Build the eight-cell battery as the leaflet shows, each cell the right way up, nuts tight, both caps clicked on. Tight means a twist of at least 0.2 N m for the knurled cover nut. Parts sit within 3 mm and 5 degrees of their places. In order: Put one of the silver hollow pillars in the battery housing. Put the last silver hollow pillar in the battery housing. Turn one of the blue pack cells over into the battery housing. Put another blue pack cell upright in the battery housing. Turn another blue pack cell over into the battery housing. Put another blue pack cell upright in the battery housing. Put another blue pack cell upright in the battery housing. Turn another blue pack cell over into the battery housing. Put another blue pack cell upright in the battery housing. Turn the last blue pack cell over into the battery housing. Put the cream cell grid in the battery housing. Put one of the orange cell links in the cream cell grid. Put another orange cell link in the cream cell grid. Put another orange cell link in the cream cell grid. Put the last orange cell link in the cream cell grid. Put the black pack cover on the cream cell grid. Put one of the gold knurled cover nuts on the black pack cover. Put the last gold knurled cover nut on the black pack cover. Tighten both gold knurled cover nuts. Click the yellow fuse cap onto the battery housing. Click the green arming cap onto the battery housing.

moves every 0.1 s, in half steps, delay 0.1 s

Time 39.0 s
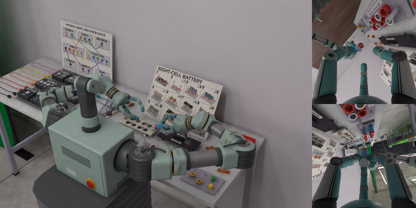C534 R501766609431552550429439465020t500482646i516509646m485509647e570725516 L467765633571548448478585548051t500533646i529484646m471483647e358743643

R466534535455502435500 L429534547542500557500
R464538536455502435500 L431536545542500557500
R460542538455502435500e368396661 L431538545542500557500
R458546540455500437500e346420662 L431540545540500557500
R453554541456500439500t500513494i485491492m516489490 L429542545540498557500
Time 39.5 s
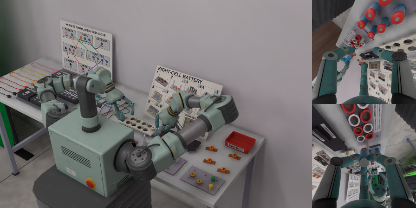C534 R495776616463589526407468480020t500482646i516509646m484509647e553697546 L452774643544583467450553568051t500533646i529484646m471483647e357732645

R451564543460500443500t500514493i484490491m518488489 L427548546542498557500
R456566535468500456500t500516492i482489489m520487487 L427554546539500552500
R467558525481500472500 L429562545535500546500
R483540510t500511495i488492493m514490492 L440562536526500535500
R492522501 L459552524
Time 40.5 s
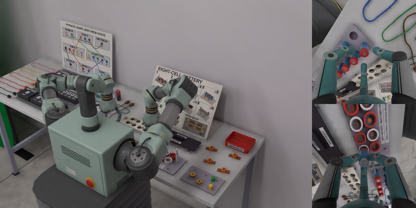C534 R487792625500600500401500485020t500482646i516509646m485509646e520695575 L430793658500600500437500578051t500533646i529484646m471483647e360727646

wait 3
R502496496
R505496494
hold
R502496496
hold
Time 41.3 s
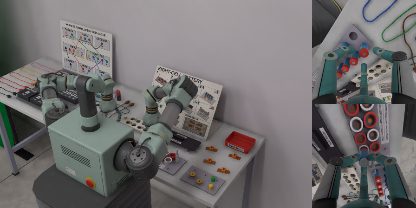C534 R487792625500600500401500485020t500482646i516509646m485509646e521695574 L430793658500600500437500578051t500533646i529484646m471483647e360727646

hold
R498500496 L500508498t500496500i496502500m505503500
R500502496500500498500 L502520498500502500500
R500506496 L502530498t500496500
R500508498 L502532498t500496500i496502500m505503499
R500510498502500498500 L502522496t500496500i496502500m505503499
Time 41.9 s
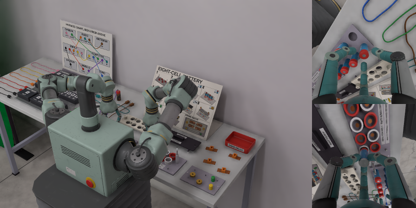C534 R487793624500600500401500485020t500482646i516509646m485509646e520696575 L430797658500600500437500578042t500529646i526485646m476486647e361729646

R500512498 Lt500496500i496502500m504503500
R498514496 Lt500496500i496502500m504502500
R498514496 Lt500496500i496502500m503502500
R498516496 Lt500496500i496502500m504502500
R500516496 L500498498t500496500i496502500m504502500
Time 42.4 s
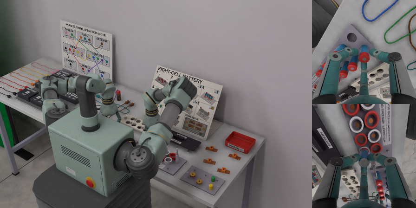C534 R487796625501600501401501485020t500482646i516509646m485509646e520698576 L430799658500600500438500578029t500523646i520488646m481489646e361730646

R500516498 Lt500496500i496502500m504502500
R500514498 Lt500496500i496502500m502501500
Lt500501500i499501500m499500500
R500504496 Lt500495497i493504496m508505496
Rt500513494i487491493 Lt500489494i486508492m515509491
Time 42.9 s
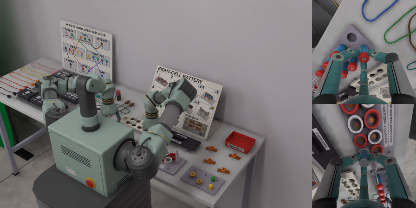C534 R487799625501600501401501485020t500482646i516509646m485509646e520700576 L430799658500600500438500578023t500520647i517490647m483490647e361730646

Rt500512495i488492494 Lt500488495
Rt500513494i486491492m516489491 Lm514509493
Rt500515493i484490491m518488490 Li488507494
Rt500517492i482489490m519487489
hold
Rt500508496i491494495m510493495 L500490498
